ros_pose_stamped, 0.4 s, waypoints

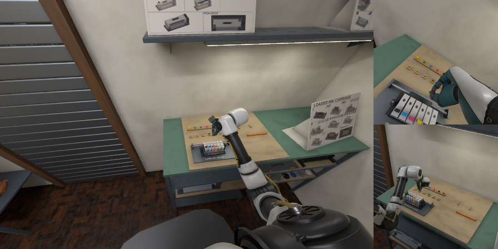R 496 -334 125, -1 14 -99, 98 -17 -4, 0, tips 15 37 124, 16 54 126, 7 44 67, -10 41 60, -22 41 54. Base. Camera 76 -30 665, 69 -22 -69, -31 -95 0
pose: {position: {x: 0.4960, y: -0.3344, z: 0.1250}, orientation: {x: -0.763, y: -0.642, z: -0.041, w: 0.059}}
gripper: {position: 0.0000}
thumb: {thumb_x: 0.0153, thumb_y: 0.0375, thumb_z: 0.1243}
index: {index_x: 0.0162, index_y: 0.0542, index_z: 0.1257}
middle: {middle_x: 0.0065, middle_y: 0.0438, middle_z: 0.0675}
ring: {ring_x: -0.0098, ring_y: 0.0405, ring_z: 0.0597}
little: {little_x: -0.0216, little_y: 0.0407, little_z: 0.0539}
base: {forward: 0.0000, left: 0.0000, turn_left: 0.000}

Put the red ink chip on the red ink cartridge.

pose: {position: {x: 0.4273, y: -0.3457, z: 0.1195}, orientation: {x: -0.758, y: -0.639, z: -0.071, w: 0.112}}
thumb: {thumb_x: 0.0162, thumb_y: 0.0443, thumb_z: 0.1227}
index: {index_x: 0.0173, index_y: 0.0471, index_z: 0.1233}
middle: {middle_x: 0.0065, middle_y: 0.0437, middle_z: 0.0668}
ring: {ring_x: -0.0099, ring_y: 0.0405, ring_z: 0.0597}
little: {little_x: -0.0212, little_y: 0.0406, little_z: 0.0539}
